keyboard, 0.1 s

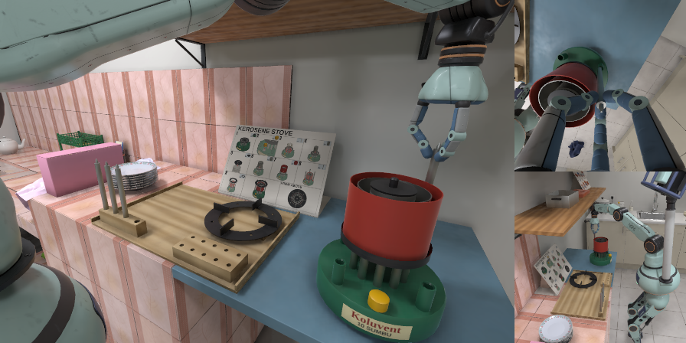R 339 107 444, 0 100 0, 78 0 -63, 9, tips 0 -11 146, 11 7 146, -11 7 146. Base. Camera 406, 0 32 95, 100 -1 0

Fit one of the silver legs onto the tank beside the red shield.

> d1 f1 s1 x9
